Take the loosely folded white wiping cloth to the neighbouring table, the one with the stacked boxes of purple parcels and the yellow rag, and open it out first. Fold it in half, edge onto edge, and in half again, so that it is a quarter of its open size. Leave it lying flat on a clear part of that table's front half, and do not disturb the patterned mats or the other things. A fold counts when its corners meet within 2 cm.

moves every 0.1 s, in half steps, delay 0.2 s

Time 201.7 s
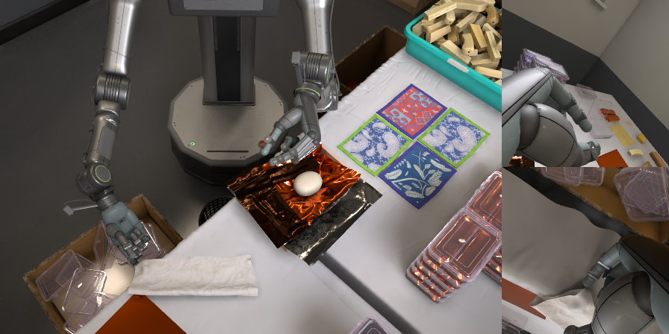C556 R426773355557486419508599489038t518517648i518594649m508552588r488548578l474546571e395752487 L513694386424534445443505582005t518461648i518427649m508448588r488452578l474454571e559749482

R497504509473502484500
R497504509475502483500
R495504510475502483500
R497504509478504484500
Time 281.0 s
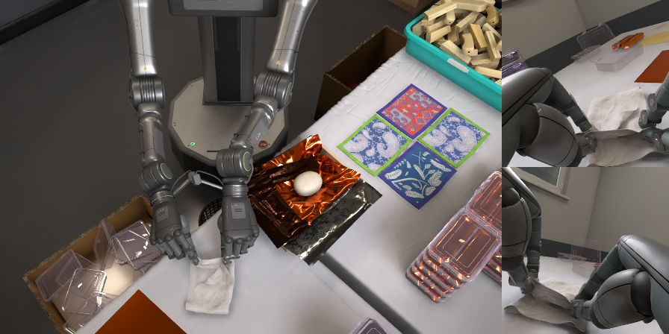C556 R466766353547564440494434425000t517547649i521561650m508554574r488551567l474550560e422755487 L487763353486590458476538589000t519452646i520434647m508446574r488449567l474451561e520740479

R500496494
hold
hold
hold
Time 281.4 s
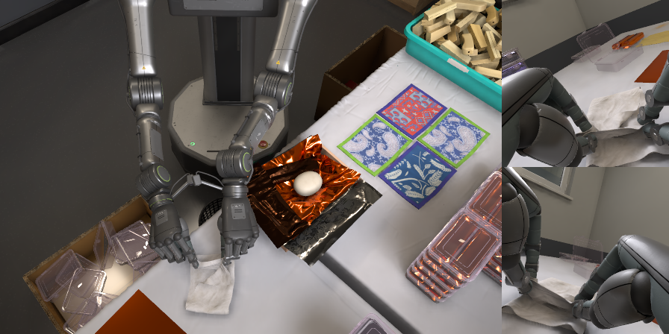C556 R466766350547565441497434425000t517547649i521561650m508554574r488551567l474550560e422752484 L487764352486590458476538589000t519452646i520434647m508446574r488449567l474451561e520740478

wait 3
R502496506
R502494506500498500500
hold
hold
R501496504
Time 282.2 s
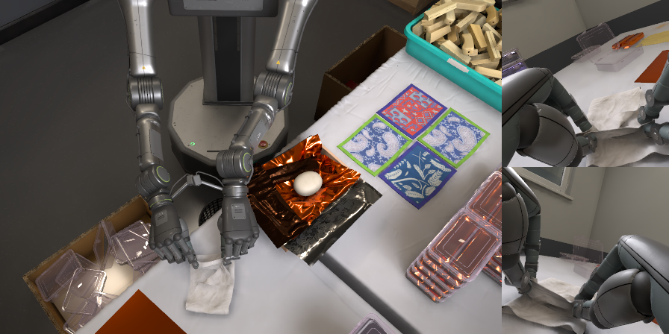C556 R466766351547565441497434425000t517547649i521561650m508554574r488551567l474550560e422752484 L487764352486590458476538589000t519452646i520434647m508446574r488449567l474451561e520740478

hold
hold
R501494502t502516495i501486495m500499501r500500501l500500501 L501492504t500496499i500504499m500501501r500500501l500500501
R501490497t501506497i499496498m500499506r500497503l500500503 L501488504t500504501i500497501m500502504r500503503l500500503
R501488496t501496498i498509500m500498512r500499506l501498508 L501486504t500514502i499489502m499500507r500504507l501502509
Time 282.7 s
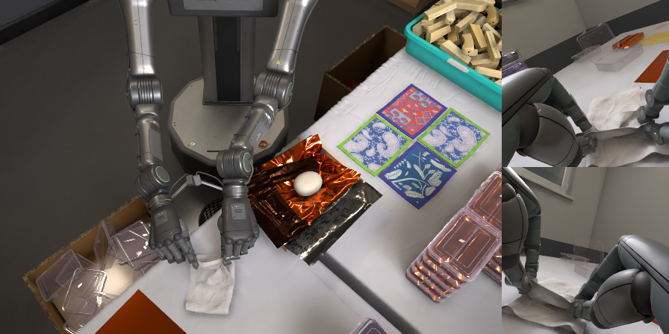C556 R466766351548565441498434425000t517547649i521561650m508554574r488551567l474550560e422752484 L487764352486590458476538589000t519452646i520434647m508446574r488449567l474451561e520740478

R501488496t501493499i498511500m500500509r500498507l501497508 L501486502t499517502i498486502m499501508r500502510l500502506
R501490497t501493499i498513499m500500507 Lr500501508l500501503
Ri499507499r500500502l501499503 Lm500500503r500499504l500500502
Rt500498500i500502500r500500502 Li500498500m500500503r500500502
